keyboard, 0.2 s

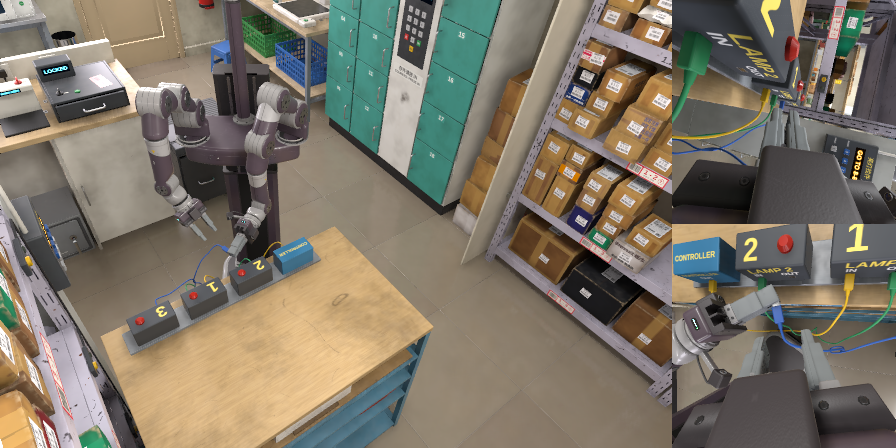R -394 1177 1134, 51 85 -14, -62 25 -74, 40. L -308 1251 1110, -37 25 -89, -17 -96 -20, 7. Base. Camera 1358, 4 70 71, 100 -5 0

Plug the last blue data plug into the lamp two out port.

R> d12 f15 s1 L> x6
